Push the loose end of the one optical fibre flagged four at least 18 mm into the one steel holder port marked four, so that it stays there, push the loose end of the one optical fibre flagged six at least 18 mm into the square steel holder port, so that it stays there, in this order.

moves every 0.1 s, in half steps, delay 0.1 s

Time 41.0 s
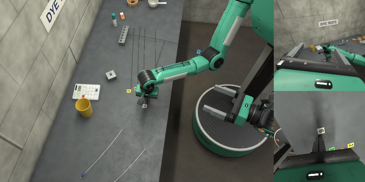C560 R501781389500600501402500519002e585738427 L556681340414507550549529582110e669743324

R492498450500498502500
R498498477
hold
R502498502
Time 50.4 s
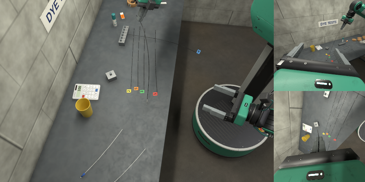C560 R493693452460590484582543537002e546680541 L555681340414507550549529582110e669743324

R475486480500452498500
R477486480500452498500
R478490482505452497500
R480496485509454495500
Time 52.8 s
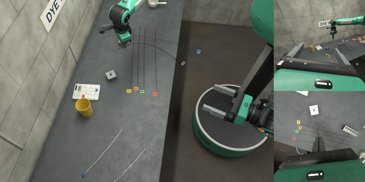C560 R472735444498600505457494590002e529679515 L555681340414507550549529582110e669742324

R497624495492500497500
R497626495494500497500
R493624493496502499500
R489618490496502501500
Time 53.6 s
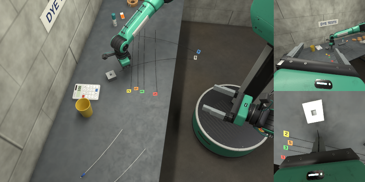C560 R468776442500600500458500591002e531694506 L555681340414507550549529582110e669742324

hold
R502498500500500500500
hold
hold
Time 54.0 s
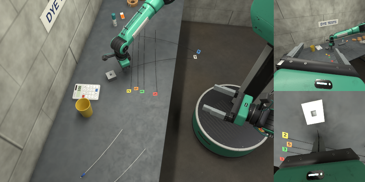C560 R468777441500600500458500591002e531695505 L555681340414507550549529582110e669743324

hold
hold
hold
R504496499
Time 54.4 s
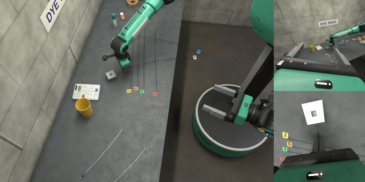C560 R468777441500600500458500591002e531695505 L555681340414507550549529582110e669743324

hold
hold
hold
hold
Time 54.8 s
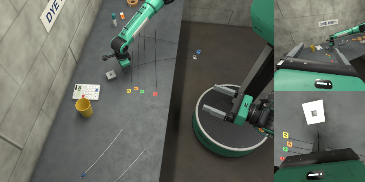C560 R468777441500600500458500591002e531695505 L555681340414507550549529582110e669743324

hold
hold
hold
R494496497
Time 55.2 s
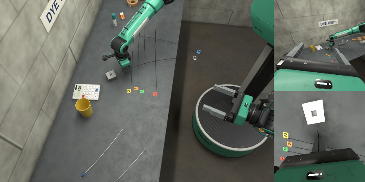C560 R468777441500600500458500591002e531695505 L555681340414507550549529582110e669743324

R487496494
R485496494
R487498494
R491498494
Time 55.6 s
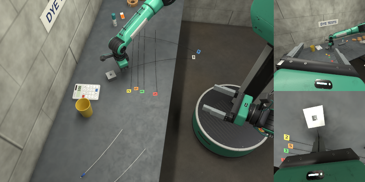C560 R465777440500600500458500591002e530696502 L555681340414507550549529582110e669743324

R493496495
R496496497
R498496498
hold
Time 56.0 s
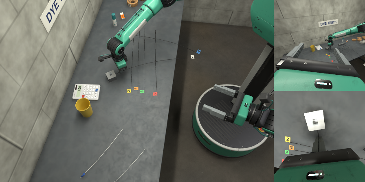C560 R463777440500600500458500591002e529696500 L555681340414507550549529582110e669743324

hold
hold
hold
hold
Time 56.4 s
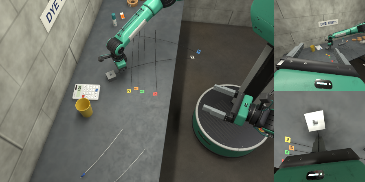C560 R463777439500600500458500591002e529696500 L555681340414507550549529582110e669743324

hold
hold
hold
R502498498
R500498498
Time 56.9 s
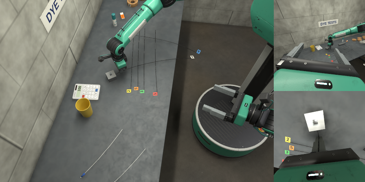C560 R463777439500600500458500591002e529696500 L555681340414507550549529582110e669743324

hold
R500496500
hold
R500498498
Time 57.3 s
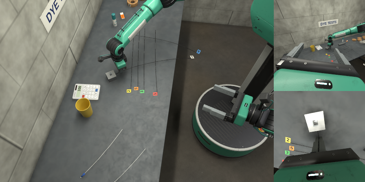C560 R462777439500600500458500591002e529696499 L555681340414507550549529582110e669743324

hold
hold
hold
hold
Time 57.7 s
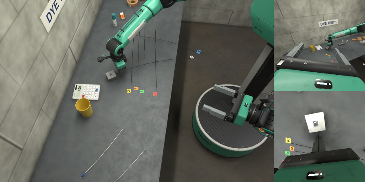C560 R462777439500600500458500591002e529696499 L555681340414507550549529582110e669743324

hold
hold
hold
R500496500
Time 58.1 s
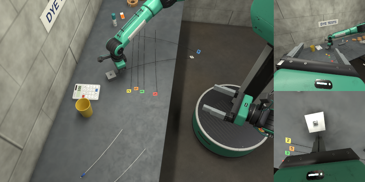C560 R462777439500600500458500591002e529696499 L555681340414507550549529582110e669743324

R496496497
R493496495
R493498495
R493498495
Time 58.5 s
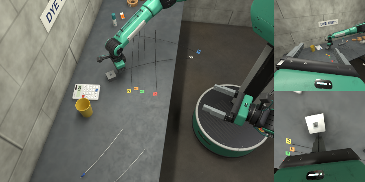C560 R461777439500600500458500591002e529696497 L555681340414507550549529582110e669743324

R493498495
R495496495
R496496497
R496496497
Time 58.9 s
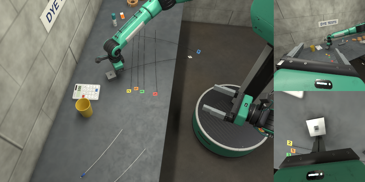C560 R459777438500600500458500591002e528696495 L555681340414507550549529582110e669743324

hold
hold
hold
hold
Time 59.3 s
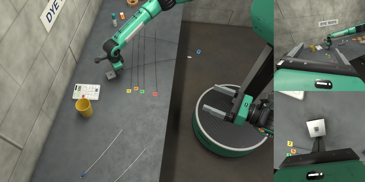C560 R458777437500600500458500591002e528696494 L555681340414507550549529582110e669743324

hold
R502498498500500500512
hold
hold
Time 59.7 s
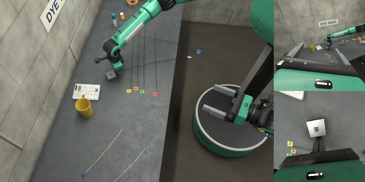C560 R458777437500600500458500591003e528696494 L555681340414507550549529582110e669743324

hold
R502490500
R504480503
R504464501500500502513e494480509
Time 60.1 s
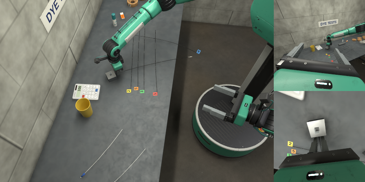C560 R458777437500600500458500591014e528696494 L555681340414507550549529582110e669743324

R504446501
R508432501499500508510
R521430505495500519500
R531434509493500529505
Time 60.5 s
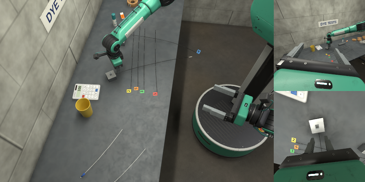C560 R459765437496600499458499591036e528690504 L555681340414507550549529582110e669742324

R537446510490500535500
R537454508490500535506
R537458508492500535500
R536456506492500535505
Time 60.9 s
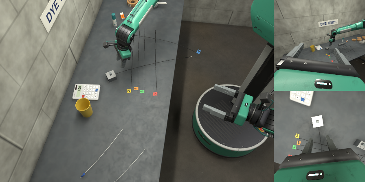C560 R466754439471596493459494591047e533685521 L556681340414507550549529582110e669742324

R537456508490498535500
R537454508490500535506
R537454510490500535500
R533458507493500533500
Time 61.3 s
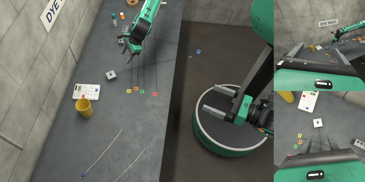C560 R472746441450586488460490591058e538682530 L555681340414507550550529582110e669742324

R525468506494500525500
R518480501496500515500
R508490499
R504496499500500502503
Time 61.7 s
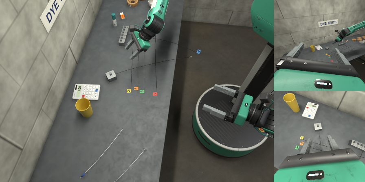C560 R477740442436575484462487592058e542679537 L555681340414507550549529582110e669742324

hold
hold
hold
hold
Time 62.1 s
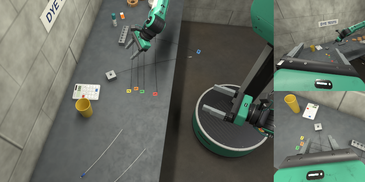C560 R478740442435574484463487592061e542679537 L555681340414507550549529582110e669742324

R502496500
hold
hold
hold
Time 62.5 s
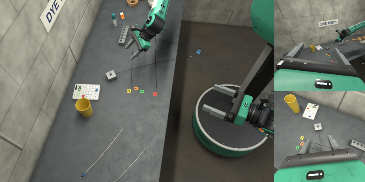C560 R478739442435574484463487592061e542679537 L555681340414507550549529582110e669742324

hold
hold
hold
hold
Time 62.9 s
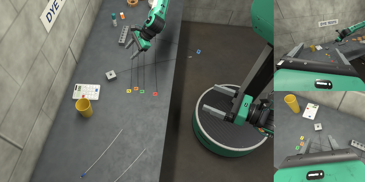C560 R478739442435574484463487592061e542679537 L555681340414507550549529582110e669742324

done
